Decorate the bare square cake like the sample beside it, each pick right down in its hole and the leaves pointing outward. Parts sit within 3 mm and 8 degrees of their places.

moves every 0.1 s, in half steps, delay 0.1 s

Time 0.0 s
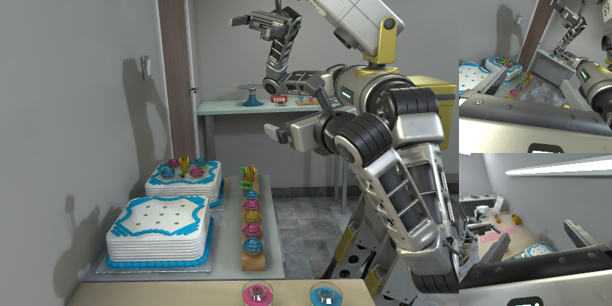C518 R511496504439509421422473557110e540544596 L528542427472507596594481528110e582598382

hold
B498500495
B491500482
B482501465
B475501451
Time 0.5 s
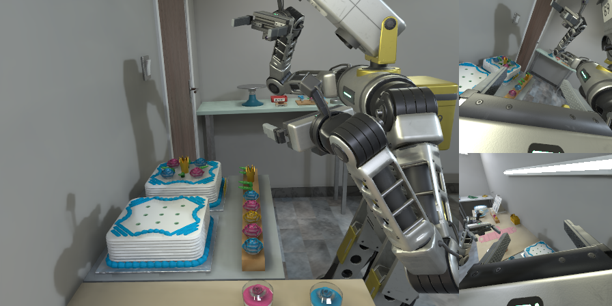C518 R515496508435509425425473561110e550544599 L528542431478507597595481523110e580598383

L502498501 B470501441
R501500502 L499500502 B468502436
B468502436
B471502441
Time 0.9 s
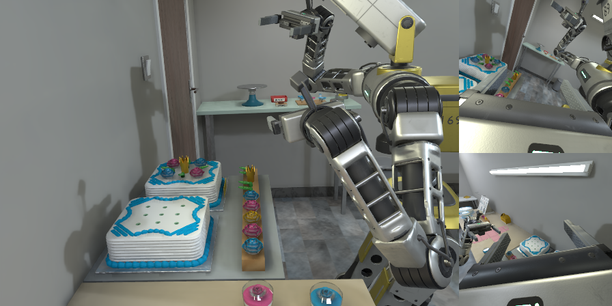C518 R533496521423509436437473573110e577544604 L533541442494507600598481507110e576598386

B476501452
B484501467
B493500484
R494502498 L497502497
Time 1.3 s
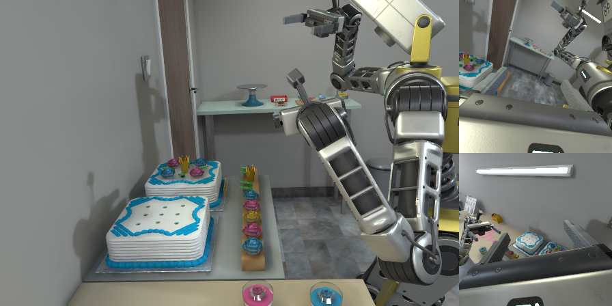C518 R548496528416509447447473580110e607544605 L537541450507507599598481494110e572598390

hold
L500500500
hold
hold
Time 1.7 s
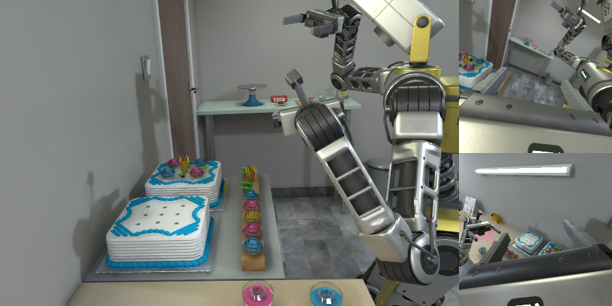C518 R547496528416509447447473580110e606544605 L537542450507507600598481494110e572598390

hold
L494508521498500501460
L487518544493498502460
L478526567487498502460
L472532581483498501467
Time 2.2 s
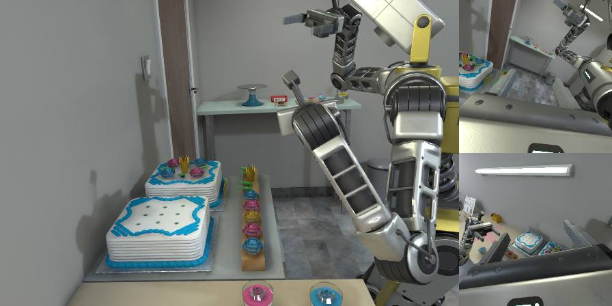C518 R547496528416509447447473580110e607544605 L536543455507509599598481495070e571598390

L469536591480496503500
L470538593478494504500
L468538593476494505500
L468538593476494505500e423458513
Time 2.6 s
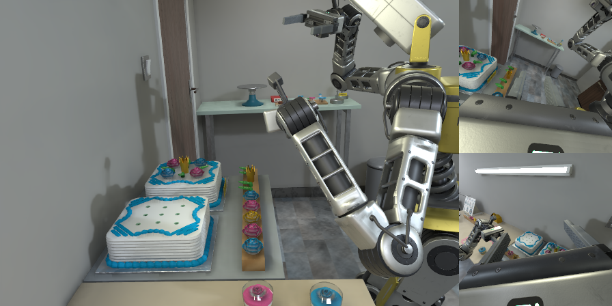C518 R547496528416509447447473580110e607544605 L529551474504524597599483500037e562592388

L467540590474494505500e419466535
L467542590474494505500e421474556
L467544590474494505500e426482574
L470546589474494505500e435488585
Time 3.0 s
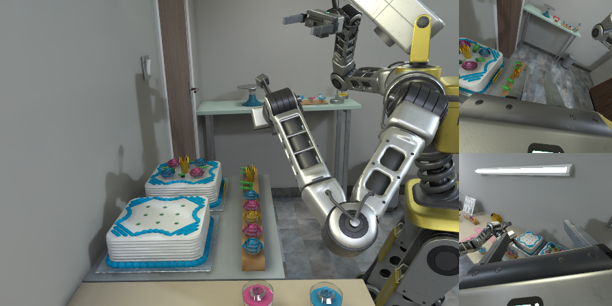C518 R547496528416509447447473580110e607544605 L523560494500542591599488506037e544585395

L470548587474494505500e446490591
L471550585474494505500e456492591
L471556583474494505500
L472562579476494505500
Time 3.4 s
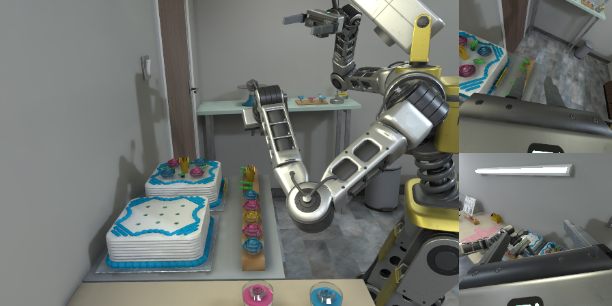C518 R547496528416509447447473580110e607544605 L516570514495559580599493512037e532582414

L475570572478494504500
L478574562482496503500
L485574544487498502500
L491568522491498502500
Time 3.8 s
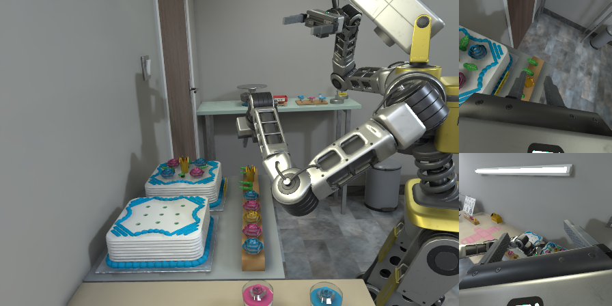C518 R547496528416509447447473580110e607544605 L511585530490571569599498515037e529582430

L495552509496498501500
L499534502
L500518500
L500510500
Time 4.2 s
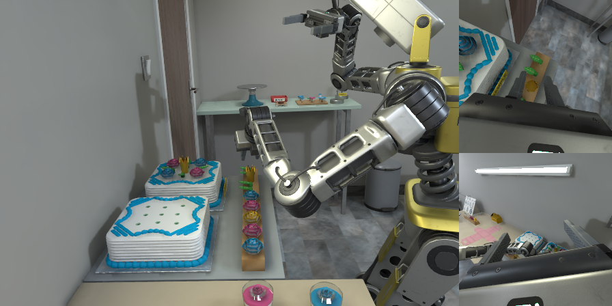C518 R547496528416509447447473580110e607544605 L510597533489574566599500516037e531585432

hold
hold
hold
Le493490496
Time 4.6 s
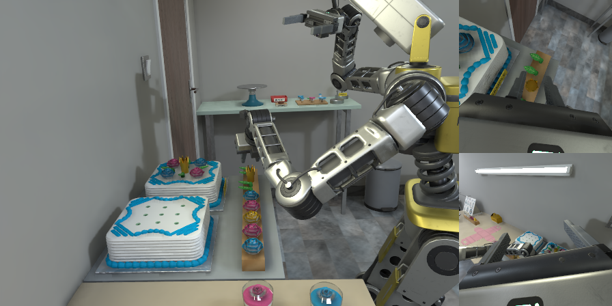C518 R547496528416509447447473580110e607544605 L510598533489574566599500517037e532585432

Le479468486
Le469452478
Le467444478
Le470444481
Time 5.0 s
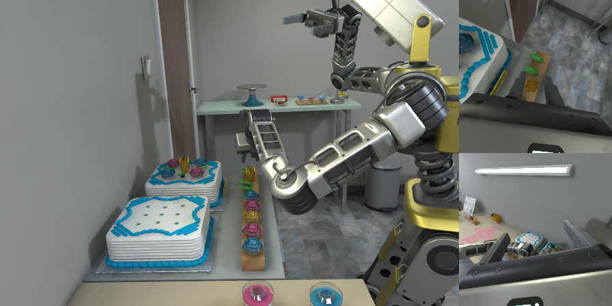C518 R547496528416509447447473580110e607544605 L510598533489574566599500517037e526576428

Le473440484
Le477442487
Le479442492
L500500500e483442495
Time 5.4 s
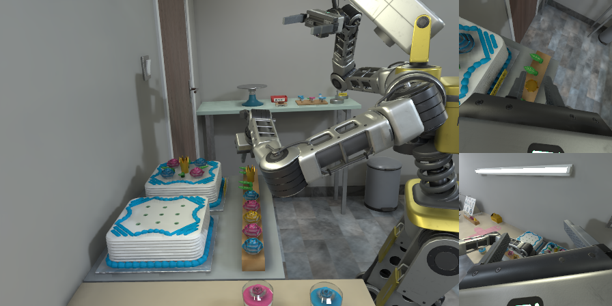C518 R547496528416509447447473580110e607544605 L510598533489574566599500517037e522567425

L498498499e486446498
hold
hold
hold
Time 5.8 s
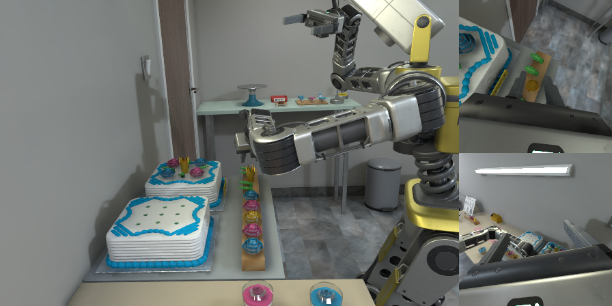C518 R547496528416509447447473580110e607544605 L510598533489574566599500517037e519557424

L499514496499498502500
L500528492
L500536492
L499536496
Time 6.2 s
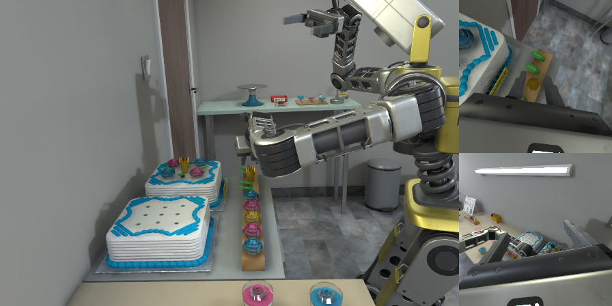C518 R547496528416509447447473580110e607544605 L510601532488574566598500517037e519558424

L498532499
L500526500
L502514501
hold
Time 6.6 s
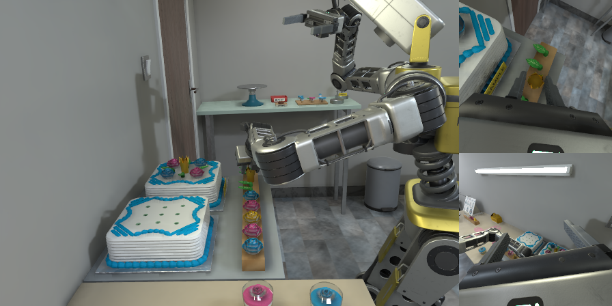C518 R547496528416509447447473580110e607544605 L510608531488574566598500517037e520562423

L500500500
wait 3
L500500500500500500497
hold
L500500500500500500497
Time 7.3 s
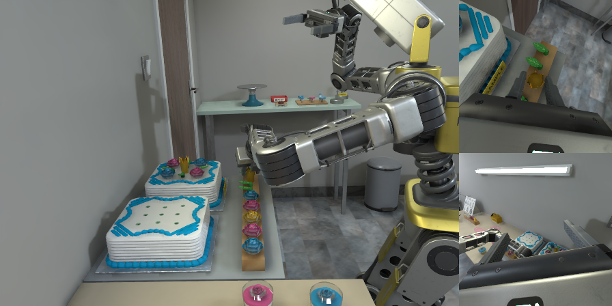C518 R547496528416509447447473580110e607544605 L510609531488574566598500517034e520562423

hold
L500498500500500500497
hold
L500500500500500500497
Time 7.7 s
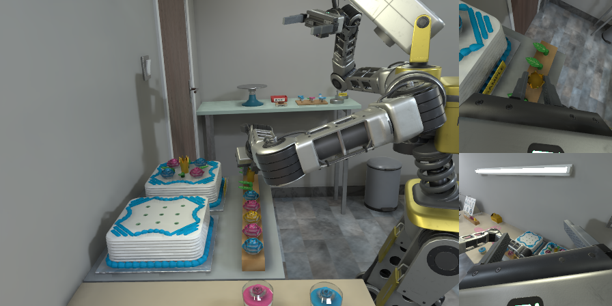C518 R547496528416509447447473580110e607544605 L510608531488574566598500517029e520562423

hold
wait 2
L500494500
L500482500
L500468500
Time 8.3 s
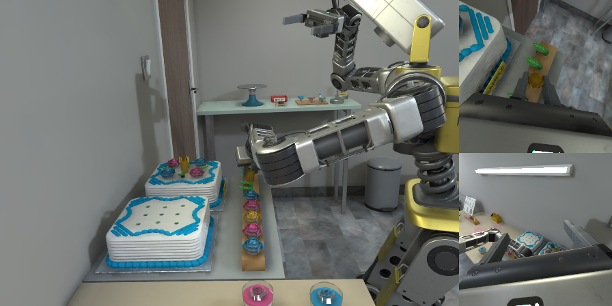C518 R547496528416509447447473580110e607544605 L510607531488574566598500517028e520562423

L500460500
L493446494500496500500
L485428481500488500500
L470422462500480500500e496456470
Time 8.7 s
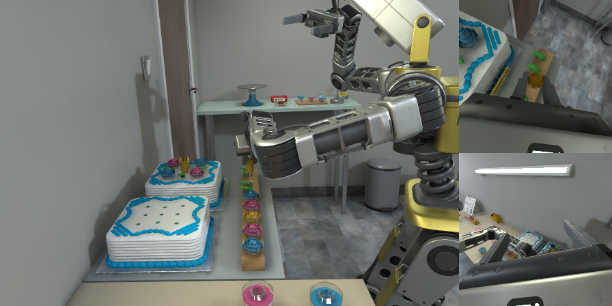C518 R547496528416509447447473580110e607544605 L509597530486574566598500520028e519558423

L453434440500474500500
L439450426500470500500
L433464418500468500500
L432476413500466500500
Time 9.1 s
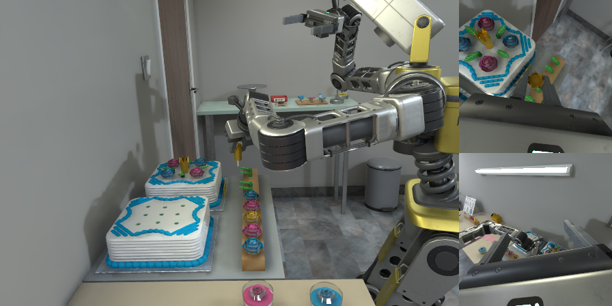C518 R547496528416509447447473580110e607544605 L498584516473574561592500540028e520550413

L430486411500464500500
L427492410500462500500e521486450
L427496408498460499500
L427498408499460502500
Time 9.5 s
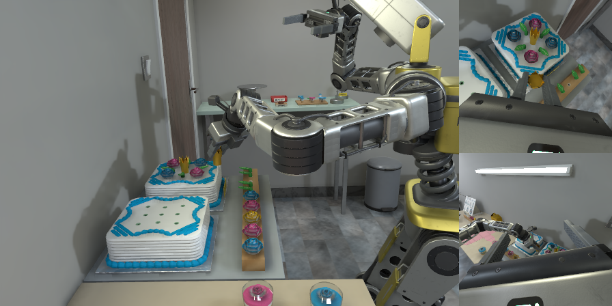C518 R547496528416509447447473580110e607544605 L482581497457574552577500563028e524548401

L428500410499462502500
L428502410500462500500
L427502410500464500500
L428504410500468500500
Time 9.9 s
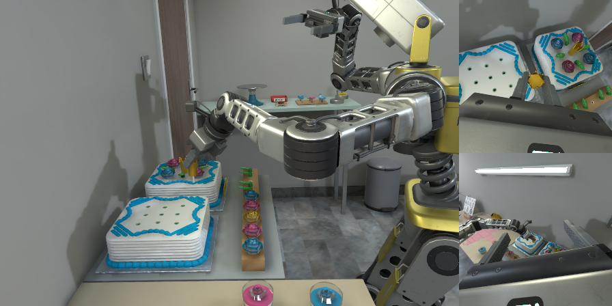C518 R547496528416509447447473580110e607544605 L466581477444574537555500583028e529547393

L432506413500472500500e511492483
L440510422498476501500
L450512435498482501500
L467518457500490500500
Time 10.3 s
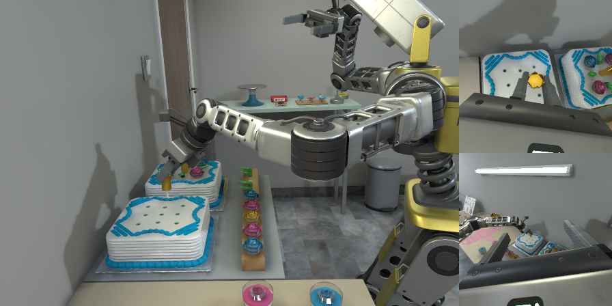C518 R547496528416509447447473580110e607544605 L451582459438574525538501593028e531546389

L485522481
L497520497
L500514500
hold
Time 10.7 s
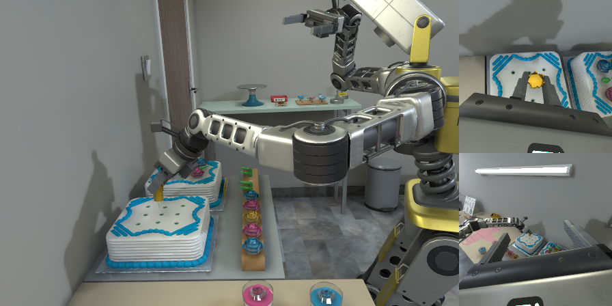C518 R547496528416509447447473580110e607544605 L448587455437574523535501594028e531547389

L500502500
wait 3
L502502501
L504504499500498500500
L505508497
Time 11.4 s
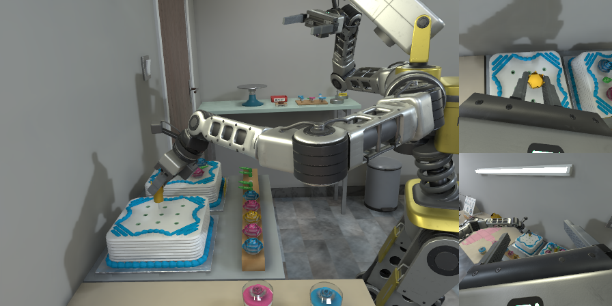C518 R547496528416509447447473580110e607544605 L448587455437574523535501594028e531548389

L503510497
L501512498
L500512500
L500510500
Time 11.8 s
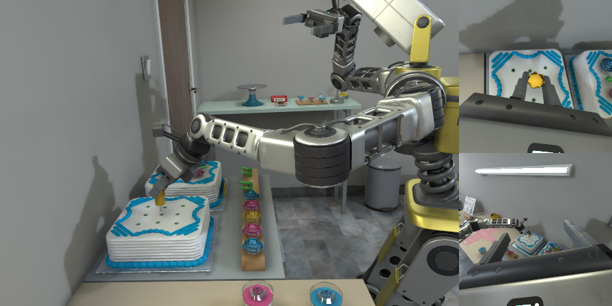C518 R547496528416509447447473580110e607544605 L449589454437574523534501594028e532548388

L499510502
L500512500
L502512501
L500512500
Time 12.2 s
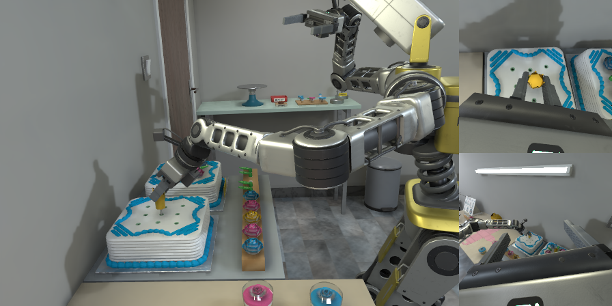C518 R547496528416509447447473580110e607544605 L449592454437574523534501594028e532549388

L500512500
L500510500
L500510500
L500512500
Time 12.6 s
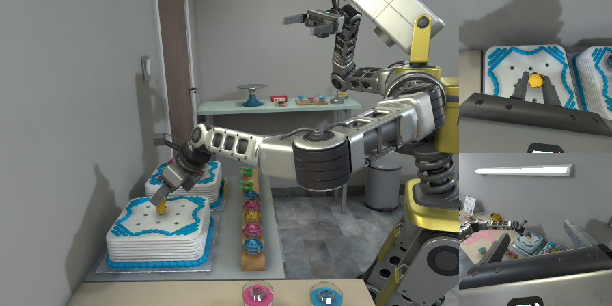C518 R547496528416509447447473580110e607544605 L449594454437574523534501594028e532550388

L500510500
hold
hold
hold
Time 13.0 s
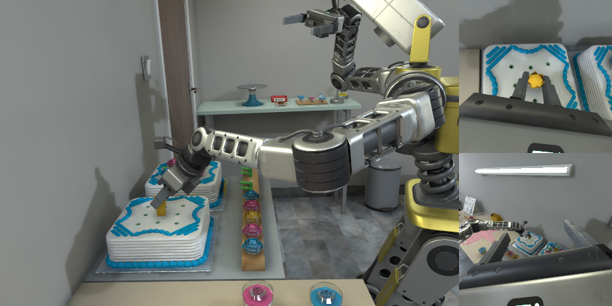C518 R547496528416509447447473580110e607544605 L449596454437574523535501594028e532551389

L500500500500498500509
hold
hold
hold
L500490500
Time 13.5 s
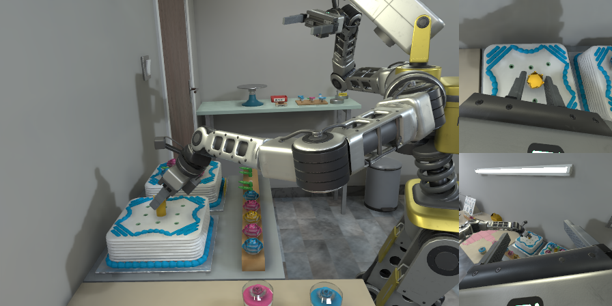C518 R547496528416509447447473580110e607544605 L449596454437574522534501594037e532551389

L500466500
L512450510
L535450531500498500500
L556462552499494498500
